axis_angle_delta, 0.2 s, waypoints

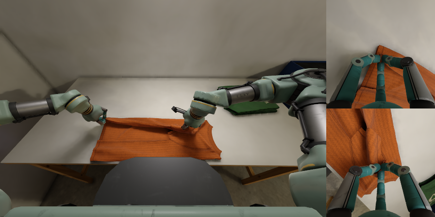R 428 -130 905, 28 2 -96, 61 -77 16, 2, tips 0 -9 144, 8 4 144, -8 6 144. L 500 359 855, 33 0 -94, 82 -50 28, 2, tips 0 10 143, 7 -3 143, -7 -4 143. Base. Head 0 48. Camera 105 1 1391, 67 0 -75, 0 -100 0

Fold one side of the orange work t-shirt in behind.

right position: -0.8 0.1 -1.6; rotation: -0.03 0.09 -1.00 1.0; gripper: 1.2; thumb: 0.0 1.7 -1.0; index: -2.3 -1.2 -1.7; middle: 2.3 -1.4 -1.8
left position: -0.2 0.0 -0.5; rotation: -0.06 -1.00 0.00 0.9; gripper: 0.9; thumb: 0.0 -1.6 -1.0; index: -2.2 1.1 -1.6; middle: 2.2 1.3 -1.7
base: 0.0 0.0 0.0
head: -0.1 0.0
